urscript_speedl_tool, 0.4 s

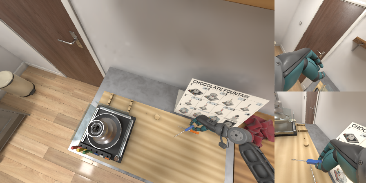R 336 730 67, -28 95 -15, -47 0 88, 2, tips 17 34 124, 16 58 126, 6 45 64, -10 43 57. L -490 403 -59, 77 34 53, 57 0 -82, 14, tips 15 -32 124, 21 -61 125, 4 -61 125, -13 -61 122. Base. Head 0 68. Camera 870, 0 93 37, 100 0 0

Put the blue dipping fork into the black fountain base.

speedl(in_tool([0.130, 0.180, -0.017, 0.14, -0.30, -0.61]), a=5) # right
rq_move(255) # right
set_thumb([-0.002, 0.005, 0.000]) # right
set_index([0.000, 0.000, 0.000]) # right
set_middle([0.000, 0.000, 0.000]) # right
set_ring([0.000, 0.000, 0.000]) # right
speedl(in_tool([0.000, 0.000, 0.000, 0.00, 0.00, 0.00]), a=5) # left
rq_move(217) # left
set_thumb([0.000, 0.000, 0.000]) # left
set_index([0.000, 0.000, 0.000]) # left
set_middle([0.000, 0.000, 0.000]) # left
set_ring([0.000, 0.000, 0.000]) # left
set_base([0.000, 0.000, 0.000])
set_head([0.00, 0.00])
